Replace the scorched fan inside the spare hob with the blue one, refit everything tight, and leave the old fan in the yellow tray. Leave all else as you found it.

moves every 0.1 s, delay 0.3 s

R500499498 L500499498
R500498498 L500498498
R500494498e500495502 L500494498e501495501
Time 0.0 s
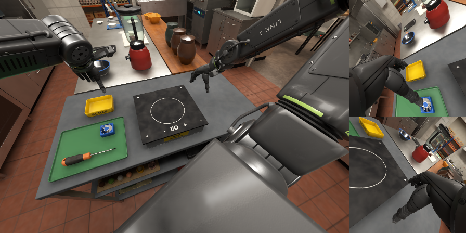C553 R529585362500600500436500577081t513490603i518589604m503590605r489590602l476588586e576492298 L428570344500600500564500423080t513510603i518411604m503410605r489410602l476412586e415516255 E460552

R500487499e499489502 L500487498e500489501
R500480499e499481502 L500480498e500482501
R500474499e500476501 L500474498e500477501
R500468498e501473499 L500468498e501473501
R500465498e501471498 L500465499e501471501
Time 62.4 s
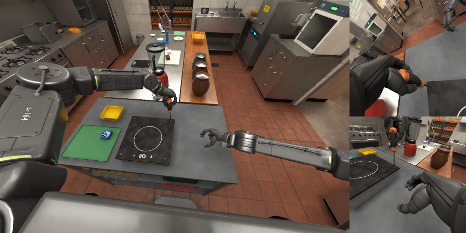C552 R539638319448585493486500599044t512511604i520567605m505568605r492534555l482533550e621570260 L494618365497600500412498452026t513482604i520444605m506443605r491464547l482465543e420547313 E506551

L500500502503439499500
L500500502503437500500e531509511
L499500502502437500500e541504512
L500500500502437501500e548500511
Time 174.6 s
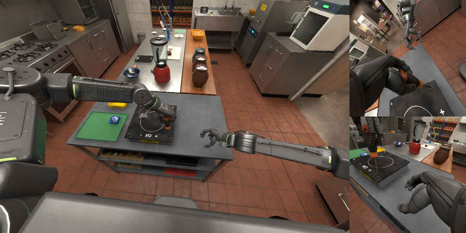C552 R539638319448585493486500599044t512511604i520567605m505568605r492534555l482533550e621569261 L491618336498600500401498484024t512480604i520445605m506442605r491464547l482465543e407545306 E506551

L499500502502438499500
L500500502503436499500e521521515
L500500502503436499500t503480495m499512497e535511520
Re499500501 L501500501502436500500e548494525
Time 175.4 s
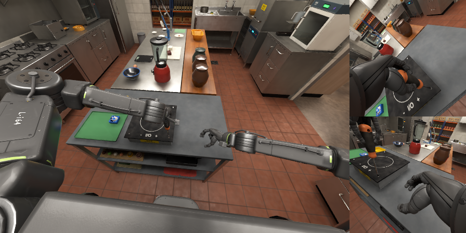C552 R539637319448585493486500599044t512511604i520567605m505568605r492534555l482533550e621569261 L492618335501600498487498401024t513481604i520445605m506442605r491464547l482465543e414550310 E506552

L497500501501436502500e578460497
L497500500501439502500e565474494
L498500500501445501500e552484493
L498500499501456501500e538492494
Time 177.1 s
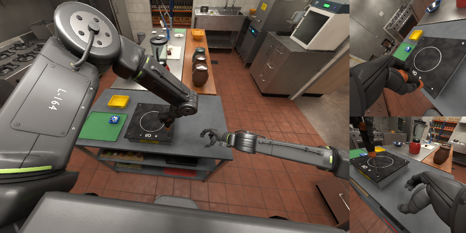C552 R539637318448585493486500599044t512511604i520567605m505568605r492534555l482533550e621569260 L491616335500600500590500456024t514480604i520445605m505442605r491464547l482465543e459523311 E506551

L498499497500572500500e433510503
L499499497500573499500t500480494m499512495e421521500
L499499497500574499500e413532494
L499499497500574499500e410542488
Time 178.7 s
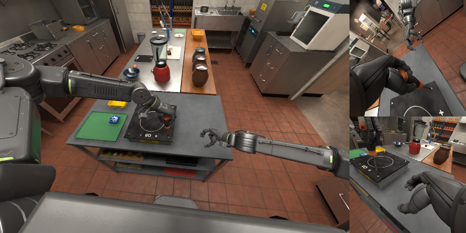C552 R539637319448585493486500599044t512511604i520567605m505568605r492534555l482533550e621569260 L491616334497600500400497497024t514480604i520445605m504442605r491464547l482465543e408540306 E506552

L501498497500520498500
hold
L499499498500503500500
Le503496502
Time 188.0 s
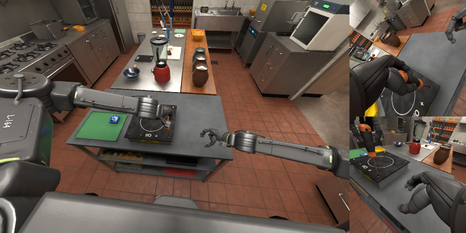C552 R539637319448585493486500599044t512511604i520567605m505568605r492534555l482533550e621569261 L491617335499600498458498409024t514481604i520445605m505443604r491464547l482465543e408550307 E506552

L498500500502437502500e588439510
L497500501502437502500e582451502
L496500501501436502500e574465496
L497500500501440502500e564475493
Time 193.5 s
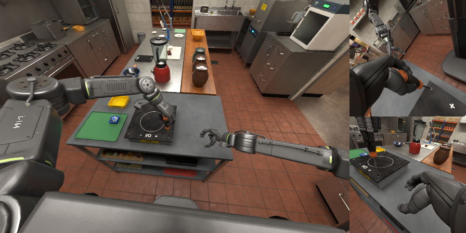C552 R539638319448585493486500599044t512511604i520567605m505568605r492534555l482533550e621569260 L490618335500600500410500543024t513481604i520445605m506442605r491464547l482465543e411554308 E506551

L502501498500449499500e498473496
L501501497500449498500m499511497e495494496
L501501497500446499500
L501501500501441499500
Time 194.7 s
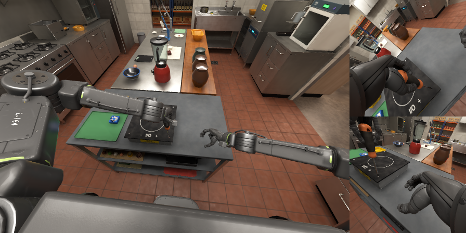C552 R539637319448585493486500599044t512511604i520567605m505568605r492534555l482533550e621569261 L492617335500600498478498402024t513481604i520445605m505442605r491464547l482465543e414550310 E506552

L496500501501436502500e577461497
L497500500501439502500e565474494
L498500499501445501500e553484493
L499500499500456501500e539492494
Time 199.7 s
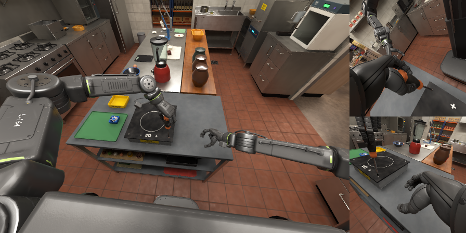C552 R539637318448585493486500599044t512511604i520567605m505568605r492534555l482533550e621568260 L491617334500600500412500548024t513480604i520445606m505442606r491464547l482465543e412552309 E506551

L501501501501447500500
L500501499500450499500e503465497
L500501497499453498500e495492496
L500501497500449498500
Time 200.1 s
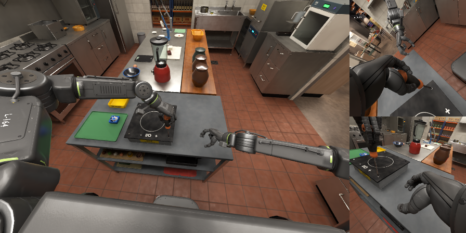C552 R539637319448585493486500599044t512511604i520567605m505568605r492534555l482533550e621568260 L491617335499600501400499508024t513480604i520445605m505442605r491464547l482465543e408547307 E506551

L500500499501444499500
L499500502503439499500
L500500503503437499500e518524513
L500500502503436499500e532512519
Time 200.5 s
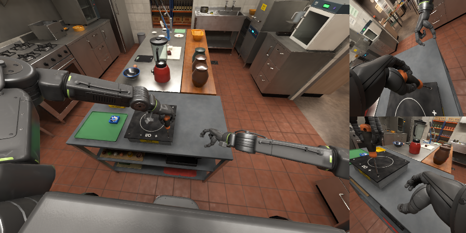C552 R539637319448585493486500599044t512511604i520567605m505568605r492534555l482533550e621569261 L491618335498600498411498455024t513480604i520445605m504442605r491464547l482465543e406541305 E506551

L501500501502436500500e546495524
L501500500502437500500t499481495m500511497e561475525
L500500499501437501500e577452521
L499500499501437502500e585443514
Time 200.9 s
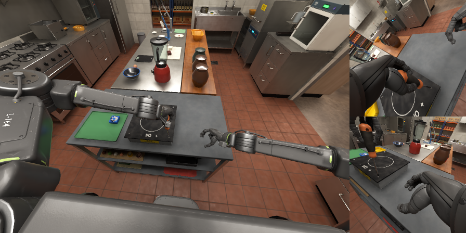C552 R539637319448585493486500599044t512511604i520567605m505568605r492534555l482533550e621569261 L492617335499600498458498409024t514481604i520445605m504443604r491464547l482465543e410549308 E506551

L497500500501437503500e586447505
L497500500501437503500e579459498
L497500500501438502500e569471494
L498500500501443502500e559479491
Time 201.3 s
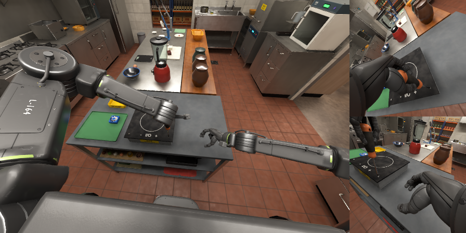C552 R539637319448585493486500599044t512511604i520567605m505568605r492534555l482533550e621568261 L492617335501600498526498403024t513481604i520445605m504442605r491464547l482465543e431537315 E506552

L498500499501453501500e548486491
L499500499500469501500
L499500498
hold
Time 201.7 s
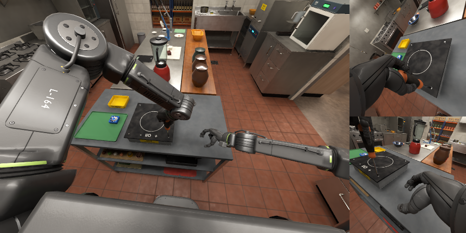C552 R539637319448585493486500599044t512511604i520567605m505568605r492534555l482533550e620569261 L491617335501600499580499440024t513481604i520445605m504443605r491464547l482465543e452526314 E506551

hold
hold
hold
L499496499500502501500
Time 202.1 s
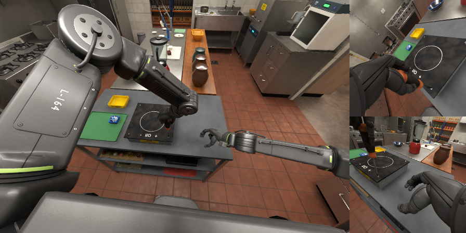C552 R538637319448585493486500599044t512511604i520567605m505568605r492534555l482533550e620568260 L491617335500600500593500464024t513481604i520445605m504443605r491464547l482465543e459523312 E506552

L499493499500505501500
L498492499500514500500e498489496
L498494498499526500500
L497497498500543500500
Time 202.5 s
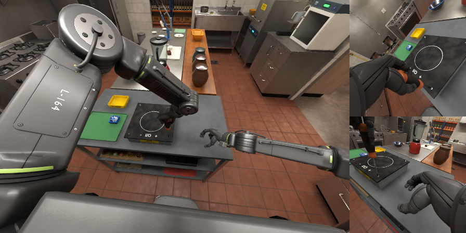C552 R539637319448585493486500599044t512511604i520567605m505568605r492534555l482533550e621568260 L492617335500600500593500463024t513481604i520445605m504442605r491464548l482465543e460523312 E506552

L498499498500558500500e467493500
L498499497500568500500e443507505
L498499497500572500500e428516505
L499499497500573499500e417526501
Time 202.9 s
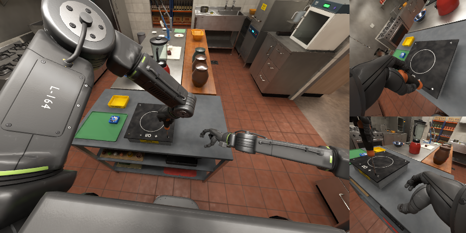C552 R539637318448585493486500599044t512511604i520567605m505568605r492534555l482533550e621569260 L491615335500600500577500436024t513481604i520445605m504442605r491464547l482465543e458519310 E506551

L499499497500574499500e410535494
L499499497500574499500e409544487
L497498498501574499500e416544480
L496499499501572499500e435534479
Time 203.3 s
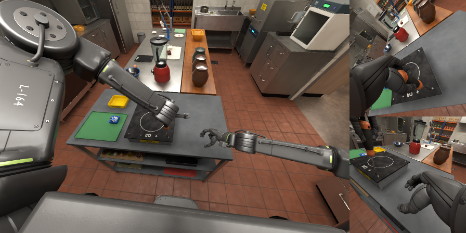C552 R539637319448585493486500599044t512511604i520567605m505568605r492534555l482533550e621568260 L491616335499600498508498400024t513481604i520445605m504442605r491464547l482465543e438522311 E506551

L496499499501570498500e464511484
L498498500501562497500m501512495e490490492
L500497503502552496500e498493497
L502496505502543496500e492516499
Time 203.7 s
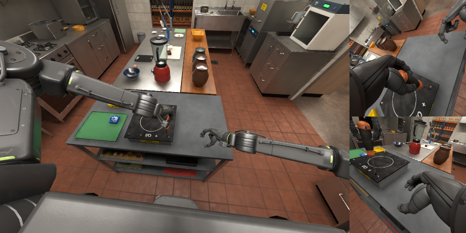C552 R539637319448585493486500599044t512511604i520567605m505568605r492534555l482533550e621568260 L491616334497600498433496426024t513481604i520445605m504442605r491464547l482465543e413534307 E506552

L502497504502542497500e486544500
L499498500500552498500
L497498498500560498500
L498498497499558497500
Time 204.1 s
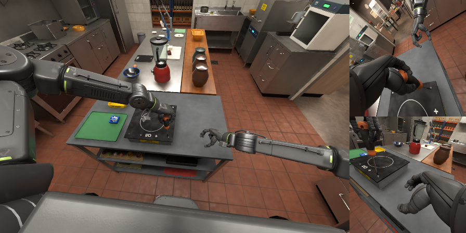C552 R539637319448585493486500599044t512511604i520567605m505568605r492534555l482533550e621568260 L491616335498600500403498475024t512481604i520446605m505442605r491464547l482465543e409534305 E506552

L500497497499548497500
L501498497499531498500
L501498497500516499500
hold
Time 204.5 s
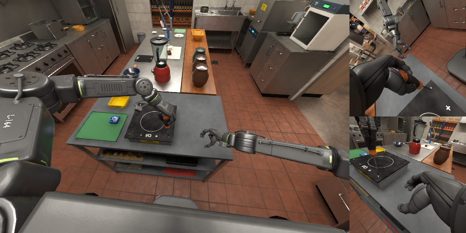C552 R539637319448585493486500599044t512511604i520567605m505568605r492534555l482533550e621569260 L491616335499600500406499534024t512481604i520446605m505442605r491464547l482465543e409550307 E506551

hold
hold
hold
L498500500
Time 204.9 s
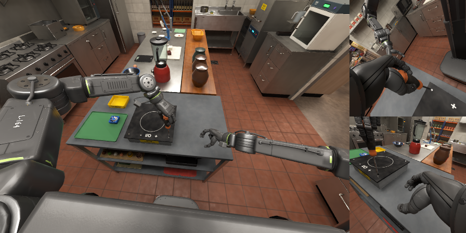C552 R539637318448585493486500599044t512511604i520567605m505568605r492534555l482533550e621569260 L491615334500600500414500552024t512481604i520446605m505442605r491464547l482465543e412553309 E506551

L497500500
L497501499
L498502499
L498504499
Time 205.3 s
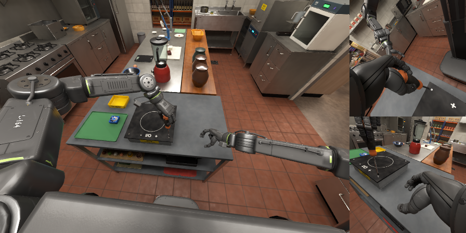C552 R539638318448585493486500599044t512511604i520567605m505568605r492534555l482533550e621569260 L491615334500600500415500552024t512481604i520446605m505442605r491464547l482465543e412553309 E506551

L499505499500499500500
L499504499500495500500e501498501
L500503498500490500500
L501502499501479500500
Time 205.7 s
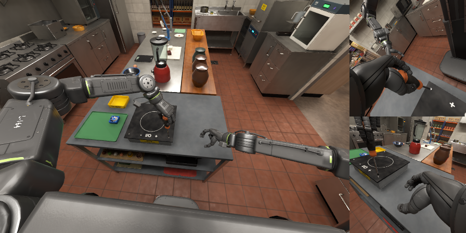C552 R539637318448585493486500599044t512511604i520567605m505568605r492534555l482533550e621569260 L490617334500600500415500552024t512481604i520446605m505442605r491464547l482465543e412554309 E506552

L502502501501468500500t501480495i499506499
L503502502500455501500e487482492
L503501502500447500500
L502501501500445500500
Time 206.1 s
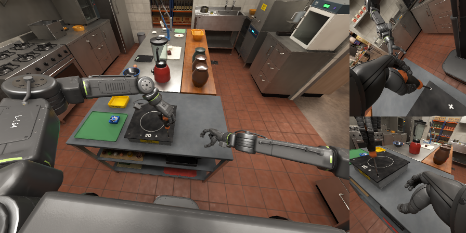C552 R539637319448585493486500599044t512511604i520567605m505568605r492534555l482533550e621568260 L490617335500600500408500539024t512481604i520446605m506442605r491464547l482465543e411552308 E506552

L501501499500448499500e499472496
L501502497500450498500e495497496
L501502497501447498500
L500501499502442499500
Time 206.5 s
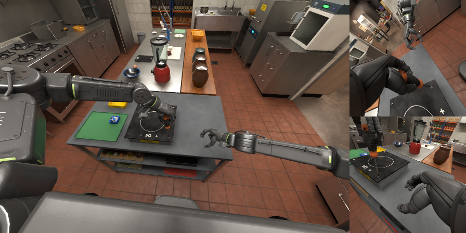C552 R539638319448585493486500599044t512511604i520567605m505568605r492534555l482533550e621569261 L491618336497600500401497484024t513481604i520445605m506442605r491464547l482465543e407545306 E506551

L500501502503438499500
L500501503503436499500e522522515
L500501502502436499500e536509520
L501501500502436499500t502480494e547493524
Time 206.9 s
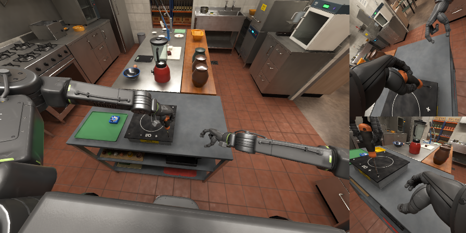C552 R539637319448585493486500599044t512511604i520567605m505568605r492534555l482533550e621569261 L491618335498600498426497433024t513481605i520445605m506442605r491464547l482465543e405546305 E506551

L501501499502437500500e564468525
L500501499502437501500e579447521
L498501500502437502500e587439513
L497501501501436502500e585446504
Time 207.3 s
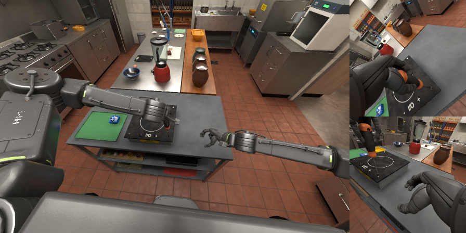C552 R539637319448585493486500599044t512511604i520567605m505568605r492534555l482533550e621568261 L492617335501600498487498401024t513481604i520445605m506443605r491464547l482465543e414549310 E506551

L496501501501436502500e577460497
L497501500501439502500e567474494
L498501499501445502500e558480491
L498501499500456501500e545488492
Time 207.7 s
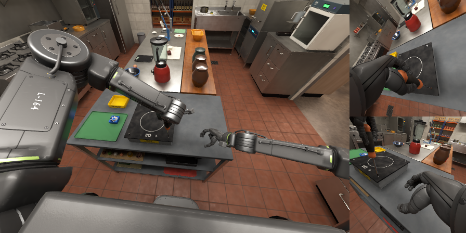C552 R539637319448585493486500599044t512511604i520567605m505568605r492534555l482533550e621568261 L492617336501600499553498415024t513481604i520445605m506443605r491464547l482465543e438533315 E506551

L499501499500472501500
hold
hold
hold
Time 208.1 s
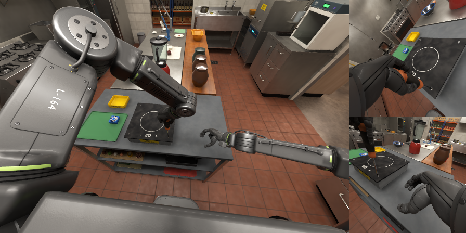C552 R539637319448585493486500599044t512511604i520567605m505568605r492534555l482533550e620568261 L491617336500600500590500457024t514481604i520445605m506443605r491464547l482465543e456524313 E506551

hold
L499501498500500500500
hold
hold
L498497499500502500500
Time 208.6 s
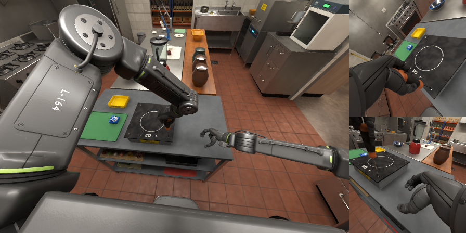C552 R539637319448585493486500599044t512511604i520567605m505568605r492534555l482533550e621568261 L491617336500600500593500464024t514481604i520445605m506442605r491464547l482465543e460523312 E506552

L498494499500505500500
L498493499500514500500
L498495498500526500500e493488496
L498497498500543500500e486486496
L498498498499558500500e468492499
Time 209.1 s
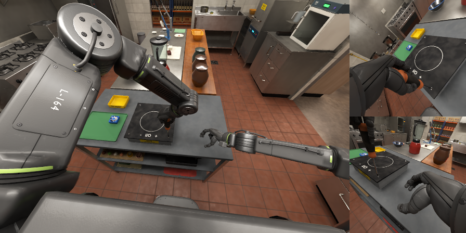C552 R539637319448585493486500599044t512511604i520567605m505568605r492534555l482533550e621568260 L491616335500600500593500463024t514481604i520445605m506442605r491464547l482465543e459523311 E506552

L498499497499567500500t500481495i499508498m499512496e450500502
L498499497500572500500e432512503
L499499497500573499500e416526501
L499499497500574499500e407541496
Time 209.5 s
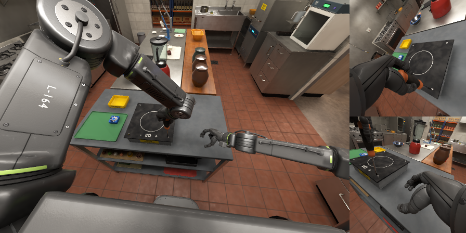C552 R539637319448585493486500599044t512511604i520567605m505568605r492534555l482533550e620568260 L491616336500600500571500429024t514481604i520445605m506442605r491464547l482465543e454519310 E506551

L498499497501574499500e405546487
L497499498502574499500e418545481
L496499499501571499500e436535479
L496499499501568498500e462513483
